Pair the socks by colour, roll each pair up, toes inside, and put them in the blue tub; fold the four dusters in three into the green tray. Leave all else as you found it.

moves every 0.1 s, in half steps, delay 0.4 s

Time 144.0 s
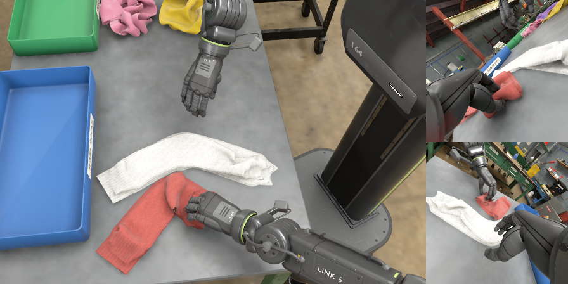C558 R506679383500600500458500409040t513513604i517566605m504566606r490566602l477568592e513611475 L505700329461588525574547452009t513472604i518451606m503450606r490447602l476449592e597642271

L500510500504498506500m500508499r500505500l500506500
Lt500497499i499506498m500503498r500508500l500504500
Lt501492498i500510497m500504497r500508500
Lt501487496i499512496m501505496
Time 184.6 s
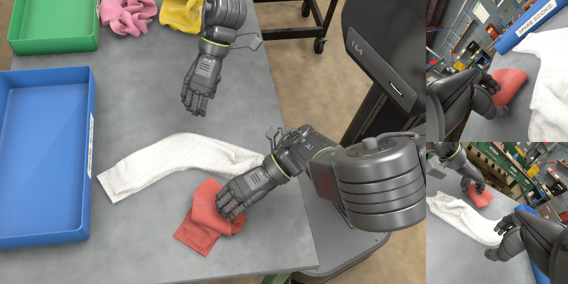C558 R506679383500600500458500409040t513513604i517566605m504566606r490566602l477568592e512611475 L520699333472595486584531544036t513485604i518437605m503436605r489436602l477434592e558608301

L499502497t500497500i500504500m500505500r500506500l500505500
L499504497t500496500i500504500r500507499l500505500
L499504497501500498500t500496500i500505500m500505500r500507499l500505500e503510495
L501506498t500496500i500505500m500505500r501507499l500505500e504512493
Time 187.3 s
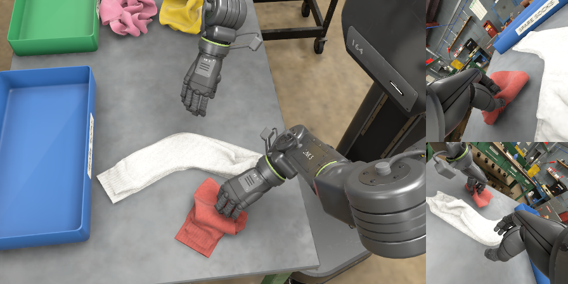C558 R506679383500600500458500409040t513513604i517566605m504566606r490566602l477568592e512610475 L518698332478597488586525545007t512470605i517451607m503450605r489456603l477457592e562611295

L483468503521476470500
L478470504521474470500
L477472506521472472500
L478476504521472475500e495494511
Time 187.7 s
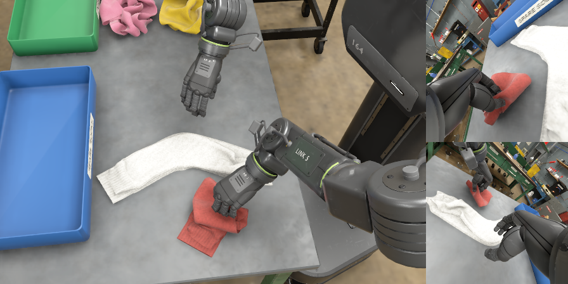C558 R506679383500600500458500409040t513513604i517566605m504566606r490566602l477568592e512610475 L517694331496600498586504551006t512470605i517452606m503451605r489456602l477457592e565605291

L479480503522472478500
L479482503521474479500
L479484501521476481500
L482490500520478483500
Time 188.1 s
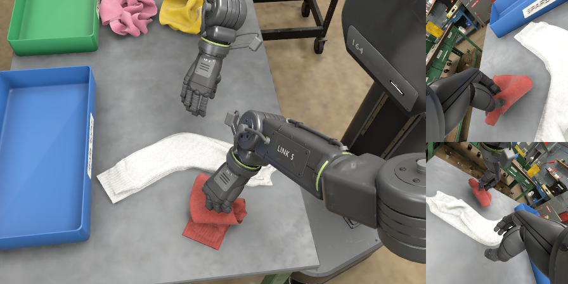C558 R506679383500600500458500409040t513513604i517566605m504566606r490566602l477568592e512610475 L514689333513599511576483563006t512470605i517452606m503451605r489456602l477457592e566602291

L485492499516482486500
L492496498511488492500
hold
hold
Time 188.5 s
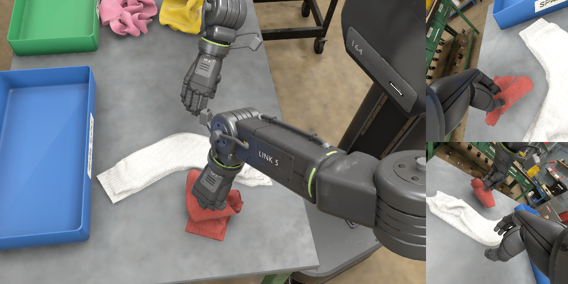C558 R506679383500600500458500409040t513513604i517566605m504566606r490566602l477568592e512610475 L510686334522594526562466571006t512470605i517452606m503451605r489457602l477457592e565602292

L503498499
hold
hold
hold
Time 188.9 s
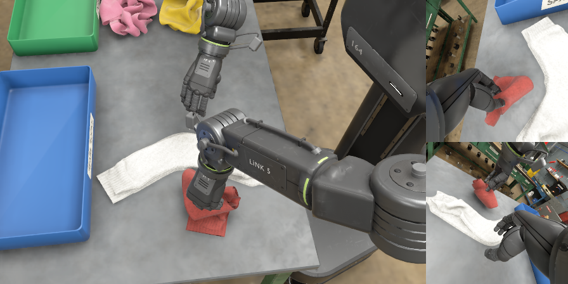C558 R506679383500600500458500409040t513513604i517566605m504566606r490566602l477568592e512610475 L508685334525591533555459572006t512470605i517453606m503451605r489457602l477457592e565604292

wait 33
L498500490505496494500
L495502479512492490500
L489504468519490485500
L488506461523490485500
L486508457527488482500
L486510453529488483500
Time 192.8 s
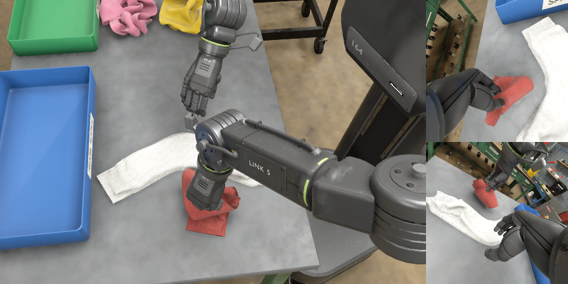C558 R506679383500600500458500409040t513513604i517566605m504566606r490566602l477568592e512610475 L508685333527589536553455572006t512470605i517453606m503451605r489457602l477457592e565605292

L485512450529488483500
L483518449529490483500
L483522449529490483500r500502499e489542513
L484524452528490485500e482534522
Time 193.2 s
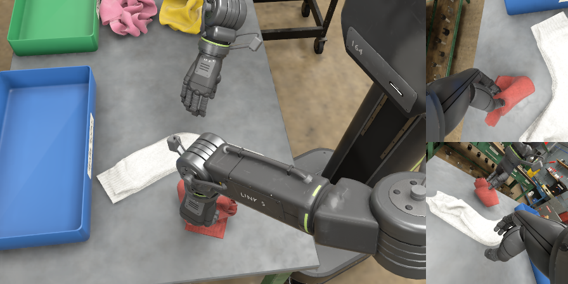C558 R506679383500600500458500409040t513513604i517566605m504566606r490566602l477568592e512610475 L505686327532581548544442569006t512470605i517453606m503451605r489457602l477457592e566610289

L488524456524492487500e478532527
L488522461521494490500e478538531
L490522466518496491500e473540540
L492520471517496493500e474540543
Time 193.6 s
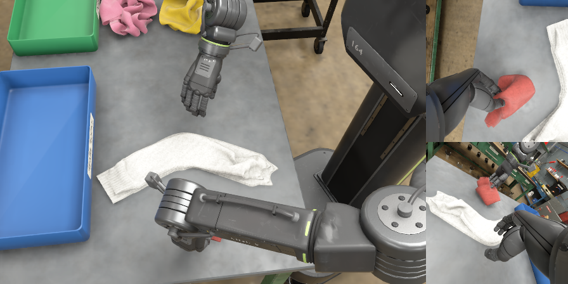C558 R506679383500600500458500409040t513513604i517566605m504566606r490566602l477568592e512610475 L502689319537568564532426560006t512470605i517453606m503451605r489457602l477457592e566618289

L496512482
L500506491
hold
hold
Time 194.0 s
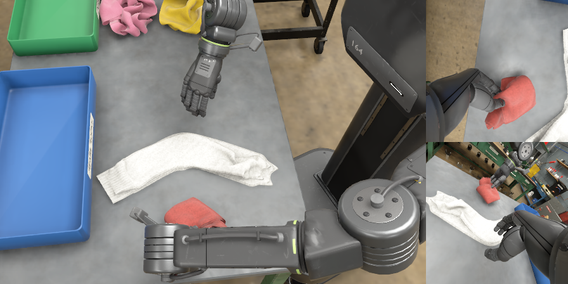C558 R506679383500600500458500409040t513513604i517566605m504566606r490566602l477568592e512610475 L500693312538556573525417550006t512470605i517453606m503451605r489457602l477457592e562623294

hold
hold
hold
L506498501
hold
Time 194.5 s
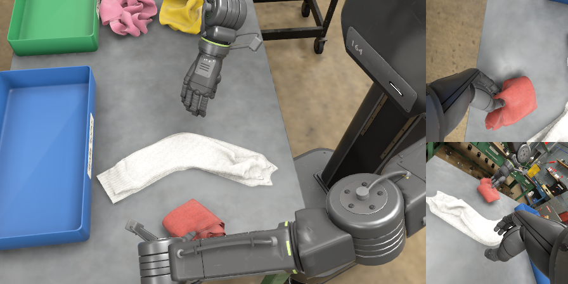C558 R506679383500600500458500409040t513513604i517566605m504566606r490566602l477568592e513610475 L499694311538553575524415548006t512470605i517453606m503451605r489457602l477457592e560627297

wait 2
L504498502
Lm501503499
Lt502489496i500507497m501501499r500499500l499498500
Lt501498499i501498499m500496500r500493500l499491501
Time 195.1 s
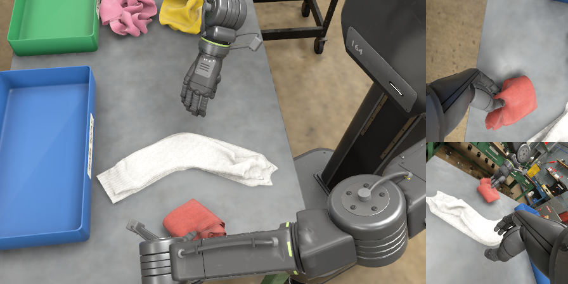C558 R506679383500600500458500409040t513513604i517566605m504566606r490566602l477568592e512610475 L500694311538553575524415548006t512470605i517453606m503451605r489457602l477457592e561626297

L503496499t501507500i500489500m500491500r500486501l499487500
L502494496496500503500t501510500i500489500m500491500r501489500l500489500
L501492494494500504500t501510499i500491499r501492500l501494499
L500490491490500506500t500505499i500496499r500496499l501494499
L498488490484500510500t500501500i500499500
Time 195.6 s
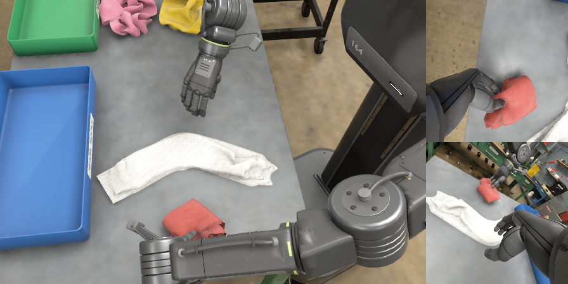C558 R506679383500600500458500409040t513513604i517566605m504566606r490566602l477568592e512610475 L500694311538553575524415548009t512471605i518451606m503449605r489453602l476451593e561626297

L498488490476500513500l500497500
L498484490470500514500r500499500
L499482488467500517500
L498480490466500519500e510444489
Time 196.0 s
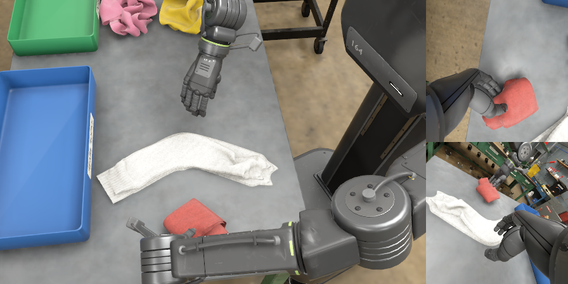C558 R506679383500600500458500409040t513513604i517566605m504566606r490566602l477568592e512610475 L499693310537557573526418551027t513480604i518441605m504441605r490442602l477441592e561625296

L500478491464500518500e510444494
L501476494462500519500e509450496
L503472499461500521500e512454495
L506470505461500521500e511458496
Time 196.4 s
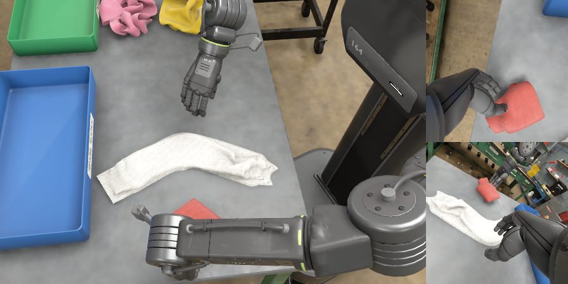C558 R506679383500600500458500409040t513513604i517566605m504566606r490566602l477568592e512610475 L498691308531572562532431565026t513480605i518441605m504441605r489441602l477439592e563617292

L508468511461500521500e506464501
L506474510470500516500e503474504
Le501488503
L504494502494500504500
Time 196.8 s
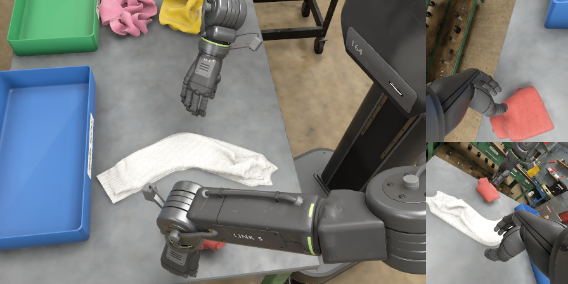C558 R506679383500600500458500409040t513513604i517566605m504566606r490566602l477568592e512610475 L497688306522587543539451578026t513480605i518441605m504441605r489441602l477439592e565608290

hold
hold
R502498505 L510494507497508501500t500501500i500499500m500499500r500499500l500499500
R501498512500498500500e509512513 L517486515496516503500t500505500i500495500m500495500r500495500l500495500
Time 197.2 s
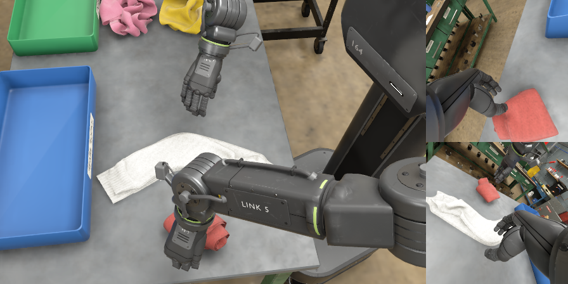C558 R506679383500600500458500409040t513513604i517566605m504566606r490566602l477568592e512610475 L498684307514595528543469585026t513480605i518441605m504441605r489441602l477439592e567602290

R501498516 L525480521496524504500e517490484
R502498519 L530478524495528506500e523494476
R501498521 L531478527495532506500e525490477
R500498522 L533478528492534507500e522486482
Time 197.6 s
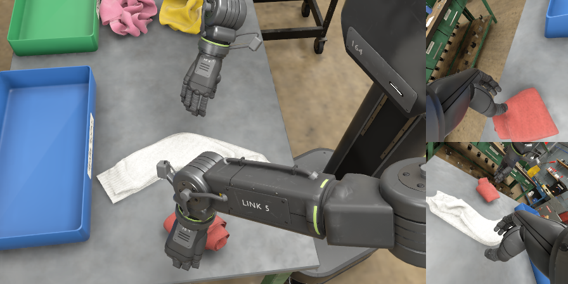C558 R506679383500600500458500409040t513513604i517566605m504566606r490566602l477568592e513610475 L498684308514595527545469584027t513480605i518441605m504440605r489440602l477439592e567602290

R501498525 L535478533492536507500e520480487
R500498527 L538480537492538507500e519480489
R499498529500500500500 L538482539492540507500e518478491
R499498529 L540484540492542507500e518480491
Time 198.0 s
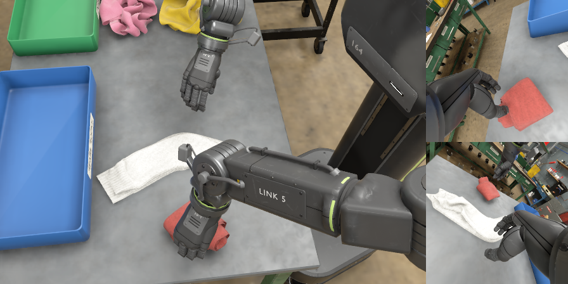C558 R506679387500600500459500409040t513513604i517566605m504566606r490566602l477568592e515612479 L503681312515597521559474576036t513485605i518436605m503436605r489436602l477435592e571599287

R499498529 L541488543494544508500e517482493
R499500529 L542492546494544508500
R499500529e527518527 L544498546496546507500
R499500529e525518526 L543500548498546508500
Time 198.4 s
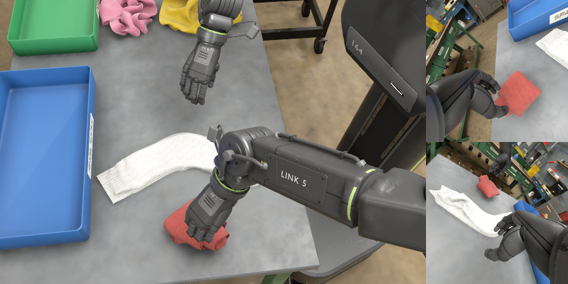C558 R505678391500600500459500409040t513513604i517566605m504566606r490566602l477568592e519613484 L509677318514598512576481562036t513485605i518436605m503436605r489436602l477435592e574595285

R500498527 L544502551500546509500
R498498526 L543502553500546509500
R498498526500500500500 L542504555501546507500
R498500526 L542506555501546507500
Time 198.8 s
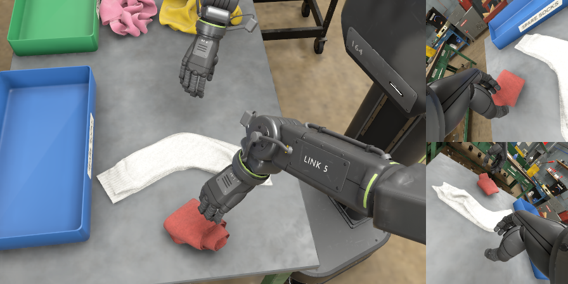C558 R505679396500600500459500409040t513513604i517566605m504566606r490566602l477568592e524615489 L516676325511599505591488540036t513485605i518436605m503436605r489436602l477435592e577593284

R498500526 L542508555501546507500e498506499
R500498527 L540508554500544509500
R499498529 L539508551498544508500
R498498530 L539510551501542507500
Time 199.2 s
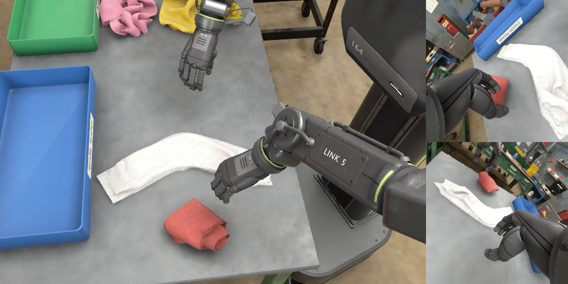C558 R504678402500600500459500409040t513513604i517566605m504566606r490566602l477568592e530618494 L523677336507600502599493510036t513485605i518436605m503436605r489436602l477435592e579594282

R497498532 L539512546501540507500
R499498533 L540514545501536507500
R497498537 L538520539501534507500
R497500541 L538530537504532506500e490532497
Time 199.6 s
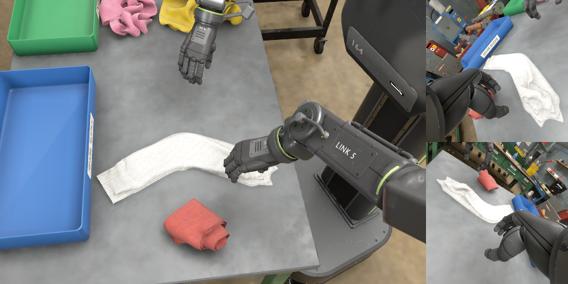C558 R504678406500600500459500409040t513513604i517566605m504566606r490566602l477568592e534619497 L529678344503600500599497486036t513485605i518436605m503436605r489436602l477435592e578594282

R496500545 L537538534504530506500
R496500543 L534538530504526506500
R499498529 L524528519
hold
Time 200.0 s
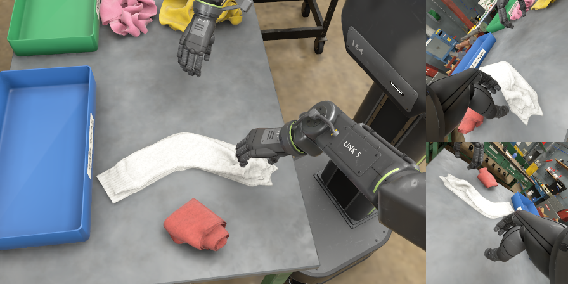C558 R503678412500600500459500409040t513513604i517566605m504566606r490566602l477568592e540621500 L535681351498600500594501465036t513485605i518436605m503436605r489436602l477435592e577598281

R501498503 L506504501502502501500
L503500499
hold
L500500500
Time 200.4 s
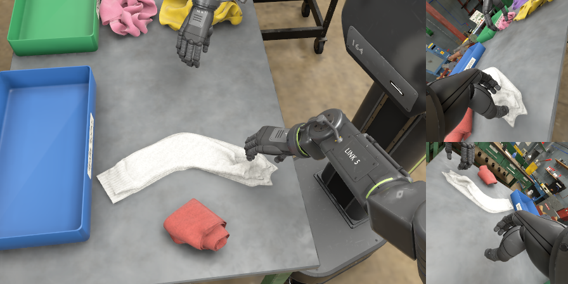C558 R502679418500600500459500409040t513513604i517566605m504566606r490566602l477568592e547623503 L539687356495600502588505453036t513485605i518436605m503436605r489436602l477435592e575605281

L492512498501496503500
L485528495503492504500
R503498499 L483540494503490504500
L487544494503490504500
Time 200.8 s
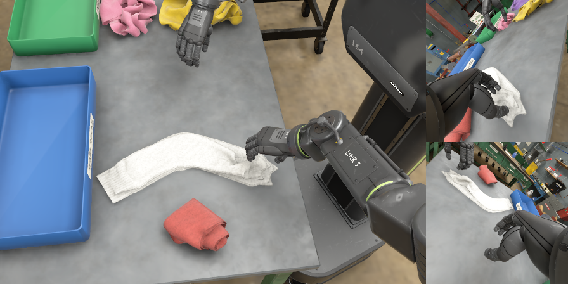C558 R502679419500600500459500409040t513513604i517566605m504566606r490566602l477568592e548623504 L540687356495600502588505452036t513485605i518436605m503436605r489436602l477435592e576606280

L495546497503492504500
L500544500501494503500e496548503
L503532499e496530504
hold
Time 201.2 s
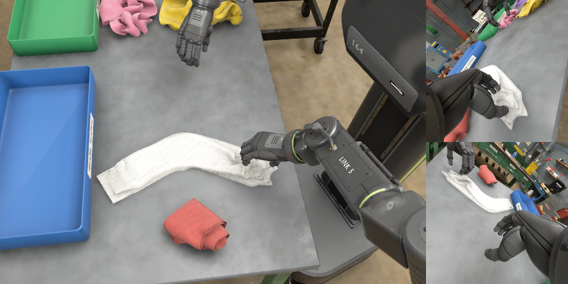C558 R502679419500600500459500409040t513513604i517566605m504566606r490566602l477568592e548623504 L537692356494600503590507456036t513485605i518436605m503436605r489436602l477435592e575611280

hold
hold
hold
hold
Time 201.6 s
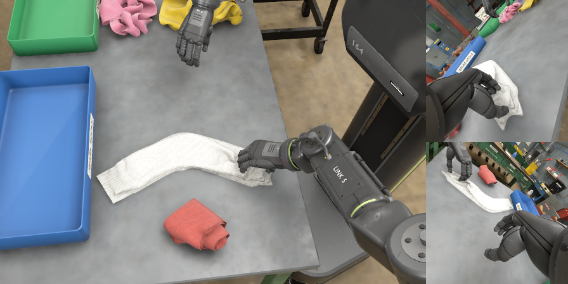C558 R502678419500600500459500409040t513513604i517566605m504566606r490566602l477568592e548623504 L536699356492600504591508459036t513485605i518436605m504436605r489436602l477435592e575619280

L501498498
L499498497
hold
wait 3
L502502501
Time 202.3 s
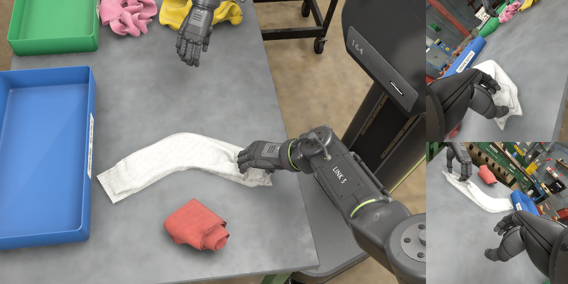C558 R502678419500600500459500409040t513513604i517566605m504566606r490566602l477568592e548623504 L536699356492600504591508459036t513485605i518436605m504436605r489436602l477435592e575619280

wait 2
L503502499
hold
L503502499
L501502498
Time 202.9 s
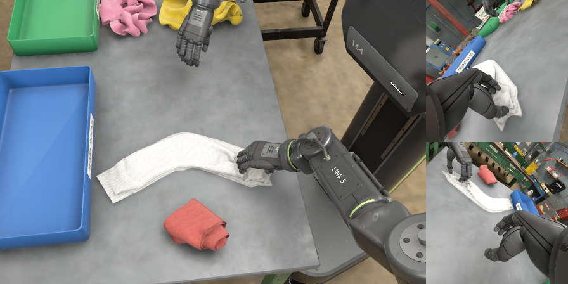C558 R502678419500600500459500409040t513513604i517566605m504566606r490566602l477568592e548623504 L536699356492600504591508459036t513485605i518436605m504436605r489436602l477435592e575620280

hold
hold
L503500499
hold
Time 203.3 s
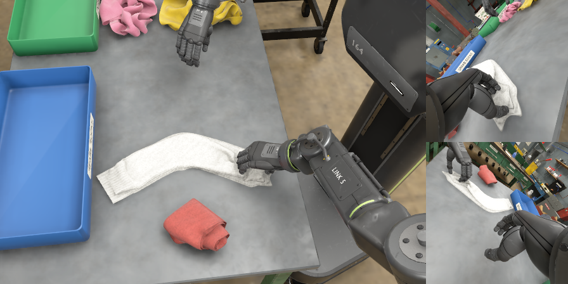C558 R502678419500600500459500409040t513513604i517566605m504566606r490566602l477568592e548623504 L536700356492600504591508459036t513485605i518436605m504436605r489436602l477435592e575620280

hold
hold
L503502499
L502504501
hold
Lm499500501
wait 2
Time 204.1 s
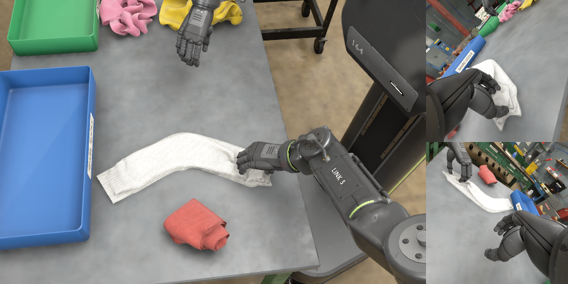C558 R502678419500600500459500409040t513513604i517566605m504566606r490566602l477568592e548623504 L536700356492600504591509459036t513485605i518436605m504436605r489436602l477435592e575620280

Lt500497500i500503500m500503500r500502500l500503500
Lt500495500i500505500m501506500r500505500l500505500
Li500505500l500505500
L503504499t500495500i500506500m500506500r500505500l500505500
Lt500496500i500506500m500506500r500504500l500505500
Lt500496500i500506500m500505500r500504500l500505500
Lt500495500i500506500m500505500r500504500l500505500
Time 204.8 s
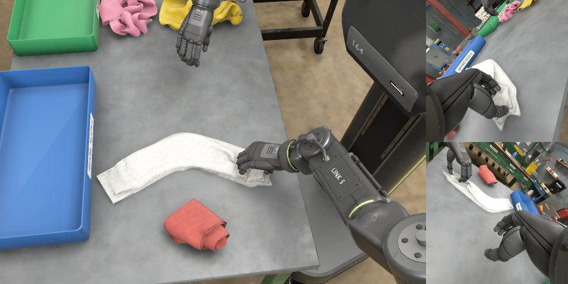C558 R502679419500600500459500409040t513513604i517566605m504566606r490566602l477568592e548623504 L536700356492600503591508459032t512483605i518439605m503439605r489438602l477437592e574620280

Li500506500m500505500r500504500l500505500
L503504499500498500500t500495500i500507500m500505500r500504500l500505500
Lt500495500i500507499m500505500r500504500l500505500
Lt500494500i500508499m500505500r500504500l500505500
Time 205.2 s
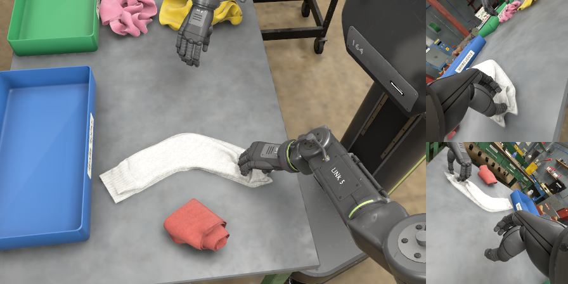C558 R502678419500600500459500409040t513513604i517566605m504566606r490566602l477568592e548623504 L536700356492600504591509459020t512478605i518445606m503446605r489444602l477444592e574620280

Lt501494500i500507499m500505500r500504500l501505500
L504504497t501493499i500507499m500505500r500504500l501506500
Lt501492499i500507498m500505500r500504500l500505500
Lt501493499i499504499m500501500r500506500l500505500
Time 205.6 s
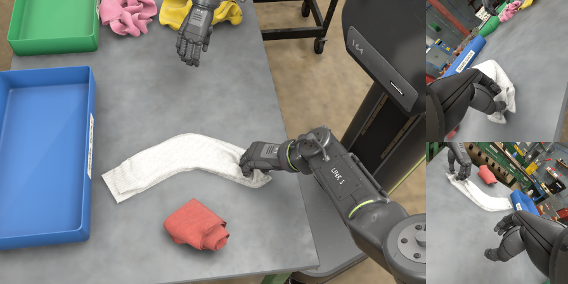C558 R502678419500600500459500409040t513513604i517566605m504566606r490566602l477568592e548623504 L536700356492600503591509460010t512474605i518452606m503451605r490449602l476450592e574621280

Lt501487497i499507498m500502499r500508500
L503504499t502481493i498510496m501504498
Lt502479493i499512496m501506498
Ll500501500
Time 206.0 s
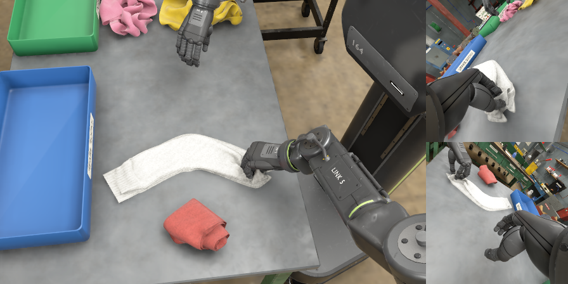C558 R502678419500600500459500409040t513513604i517566605m504566606r490566602l477568592e548623504 L536700356492600503591509460004t512472606i519456606m503456606r489455602l477457592e575621280

hold
Lt502479493m500506498
Li497510496
hold
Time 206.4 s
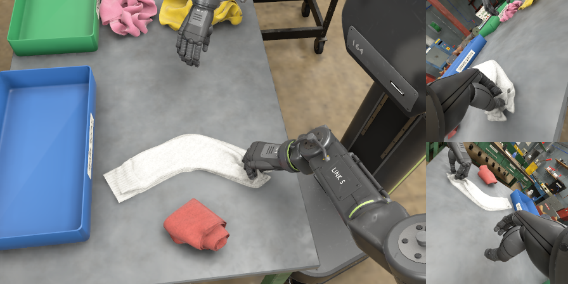C558 R502678419500600500459500409040t513513604i517566605m504566606r490566602l477568592e547623503 L536700356492600503591509460002t512470605i518456606m504455605r489461602l477460592e574621280

Lt502478492m500506497
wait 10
L502492501497502492500
L500482500496504487500
L496472503492506480500
L496466504489506477500
L493468505487506473500
